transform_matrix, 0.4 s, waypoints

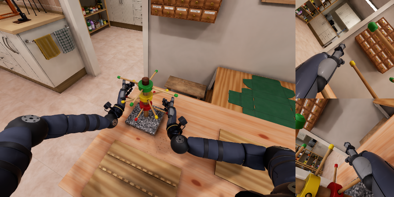R 538 -137 133, 78 62 -4, 61 -77 -17, 0, tips 56 104 75, 21 106 124, 4 107 126, -13 107 121, -32 103 103. L 660 -41 152, 29 -95 14, -95 -30 -10, 0, tips 56 -104 75, 21 -105 125, 4 -106 126, -12 -107 122, -32 -102 104. Base. Head -10 47. Camera 129 -14 640, 67 -11 -73, -17 -99 0
right matrix: 0.137 0.608 0.782 0.538 -0.113 -0.774 0.622 -0.137 0.984 -0.174 -0.037 0.133; gripper: 0.000; thumb: 0.056 0.104 0.075; index: 0.021 0.106 0.124; middle: 0.004 0.107 0.126; ring: -0.013 0.107 0.121; little: -0.032 0.103 0.103
left matrix: -0.137 -0.947 0.290 0.660 0.103 -0.305 -0.947 -0.041 0.985 -0.100 0.139 0.152; gripper: 0.000; thumb: 0.056 -0.104 0.075; index: 0.021 -0.105 0.125; middle: 0.004 -0.106 0.126; ring: -0.012 -0.107 0.122; little: -0.032 -0.102 0.104
base: 0.000 0.000 0.000
head: -0.169 0.819

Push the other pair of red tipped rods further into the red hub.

right matrix: 0.136 0.609 0.781 0.548 -0.113 -0.774 0.623 -0.126 0.984 -0.173 -0.036 0.133; little: -0.032 0.104 0.102
left matrix: -0.132 -0.946 0.296 0.650 0.103 -0.310 -0.945 -0.052 0.986 -0.094 0.139 0.150; thumb: 0.056 -0.105 0.074; index: 0.021 -0.106 0.124; little: -0.032 -0.104 0.103
